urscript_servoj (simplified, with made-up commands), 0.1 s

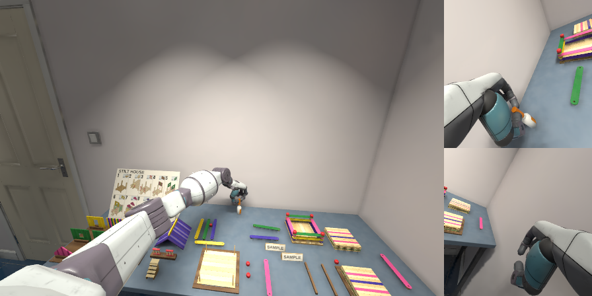R joints 33 49 -12 117 27 -60 32, 722 -364 171, 35 0 -94, 94 0 35, 6, tips 24 39 133, 26 78 135, 8 54 93. L joints 75 47 -42 50 72 -50 -21, 908 586 88, 6 0 -100, -99 16 -6, 2, tips 24 -41 133, 27 -71 135, 9 -55 82. Torso joints 500. Base. Camera 172 63 713, 71 64 -30, 67 -74 0
right: servoj([0.5771, 0.8624, -0.2079, 2.0447, 0.4627, -1.0476, 0.5656])
right: rq_move(242)
right: set_thumb([0.024, 0.039, 0.133])
right: set_index([0.026, 0.078, 0.135])
right: set_middle([0.008, 0.054, 0.093])
left: servoj([1.3048, 0.8164, -0.7411, 0.8718, 1.2584, -0.8761, -0.3629])
left: rq_move(251)
left: set_thumb([0.024, -0.041, 0.133])
left: set_index([0.027, -0.071, 0.135])
left: set_middle([0.009, -0.055, 0.082])
set_torso([0.500])
set_base([0.000, 0.000, 0.0000])

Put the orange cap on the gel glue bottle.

right: rq_move(241)
left: servoj([1.3018, 0.8127, -0.7402, 0.8661, 1.2582, -0.8707, -0.3673])
left: rq_move(255)
left: set_thumb([0.025, -0.044, 0.132])
left: set_index([0.028, -0.067, 0.134])
left: set_middle([0.009, -0.054, 0.082])
